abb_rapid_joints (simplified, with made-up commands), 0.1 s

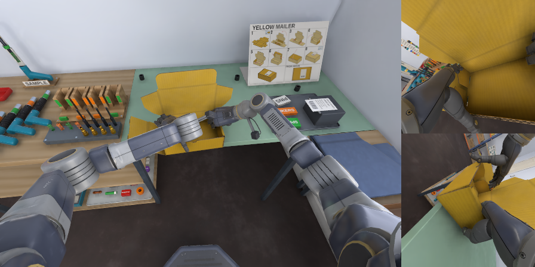R joints 25 53 -58 48 88 -60 -108, 642 -102 783, 47 13 -88, -15 99 7, 5, tips 16 38 123, 21 57 125, 4 58 124, -13 59 121, -29 59 109. L joints 15 58 -84 81 15 -94 94, 560 76 819, 8 6 -99, -84 -53 -10, 96, tips 15 37 106, 21 -130 107, 4 -130 109, -13 -131 104, -31 -125 83. Torso joints 544. Base. Camera 110 -4 1399, 62 -3 -78, -4 -100 0
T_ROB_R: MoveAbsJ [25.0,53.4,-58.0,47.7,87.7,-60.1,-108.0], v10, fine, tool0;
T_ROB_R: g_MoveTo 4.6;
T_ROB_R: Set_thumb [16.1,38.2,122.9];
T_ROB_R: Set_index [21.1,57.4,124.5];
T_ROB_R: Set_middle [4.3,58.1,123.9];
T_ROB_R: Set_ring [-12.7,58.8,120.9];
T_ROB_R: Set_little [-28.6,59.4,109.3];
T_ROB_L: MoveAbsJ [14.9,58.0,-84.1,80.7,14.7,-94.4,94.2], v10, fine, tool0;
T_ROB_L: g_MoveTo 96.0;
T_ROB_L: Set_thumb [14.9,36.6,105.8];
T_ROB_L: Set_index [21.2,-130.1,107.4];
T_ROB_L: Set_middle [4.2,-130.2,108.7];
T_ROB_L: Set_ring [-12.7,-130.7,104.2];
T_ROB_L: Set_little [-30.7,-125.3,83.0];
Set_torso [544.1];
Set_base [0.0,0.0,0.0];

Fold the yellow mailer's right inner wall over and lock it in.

T_ROB_R: MoveAbsJ [30.6,46.2,-58.9,57.3,82.5,-51.5,-113.5], v400, fine, tool0;
T_ROB_R: g_MoveTo 0.0;
T_ROB_R: Set_thumb [17.3,48.0,119.3];
T_ROB_R: Set_index [20.5,51.9,122.5];
T_ROB_R: Set_middle [4.4,52.7,121.0];
T_ROB_R: Set_ring [-12.6,57.4,120.5];
T_ROB_R: Set_little [-28.0,57.7,108.7];
T_ROB_L: MoveAbsJ [15.0,57.9,-83.8,80.3,15.5,-93.9,93.8], v20, fine, tool0;
T_ROB_L: Set_thumb [14.8,36.0,105.8];
T_ROB_L: Set_middle [4.7,-125.2,111.1];
T_ROB_L: Set_ring [-12.6,-131.3,103.9];
T_ROB_L: Set_little [-30.3,-125.5,83.0];
Set_base [0.1,0.0,0.0];
